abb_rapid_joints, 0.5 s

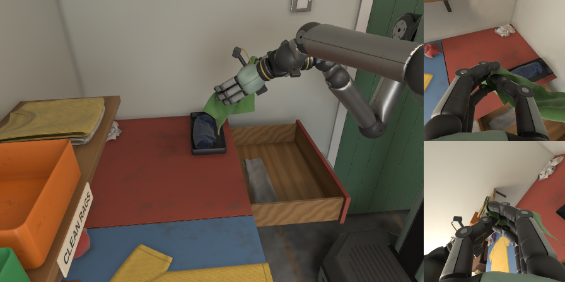R joints 9 -7 -9 136 9 -54 135, 622 -172 1169, 100 7 1, 5 -53 -85, 0, tips 0 -1 141, 23 -1 143, 0 13 148, -23 1 143. L joints 104 16 -97 85 -46 -23 -143, 748 -72 1116, 73 -37 -57, -45 -89 0, 0, tips 0 2 142, 23 1 142, 0 -14 147, -23 0 142. Torso joints 715. Base. Camera 839 796 1511, -5 -84 -54, -100 8 -3
T_ROB_R: MoveAbsJ [8.7,-6.6,-9.0,135.5,9.4,-53.5,135.2], vmax, fine, tool0;
T_ROB_R: g_MoveTo 0.0;
T_ROB_R: Set_thumb [0.0,-1.2,141.4];
T_ROB_R: Set_index [23.0,-0.8,142.7];
T_ROB_R: Set_middle [0.0,12.9,148.2];
T_ROB_R: Set_ring [-23.0,1.4,143.3];
T_ROB_L: MoveAbsJ [104.1,16.4,-97.4,84.5,-45.6,-22.8,-142.8], vmax, fine, tool0;
T_ROB_L: g_MoveTo 0.0;
T_ROB_L: Set_thumb [0.0,2.2,141.5];
T_ROB_L: Set_index [23.0,0.8,142.3];
T_ROB_L: Set_middle [0.0,-13.5,147.1];
T_ROB_L: Set_ring [-23.0,0.4,142.5];
Set_torso [715.4];
Set_base [0.0,0.0,0.0];

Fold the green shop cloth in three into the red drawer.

T_ROB_R: MoveAbsJ [18.9,-8.5,-8.5,134.8,18.4,-62.2,129.3], vmax, fine, tool0;
T_ROB_R: Set_thumb [0.0,9.4,135.4];
T_ROB_R: Set_index [23.0,-0.9,142.7];
T_ROB_R: Set_middle [0.0,-2.9,142.0];
T_ROB_R: Set_ring [-23.0,0.2,142.5];
T_ROB_L: MoveAbsJ [101.4,13.1,-99.0,78.7,-40.2,-20.5,-147.8], vmax, fine, tool0;
T_ROB_L: Set_thumb [0.0,-8.4,135.4];
T_ROB_L: Set_index [23.0,0.9,142.2];
T_ROB_L: Set_middle [0.0,0.1,142.3];
T_ROB_L: Set_ring [-23.0,0.8,142.3];
Set_torso [714.3];
Set_base [-0.1,-0.1,0.0];
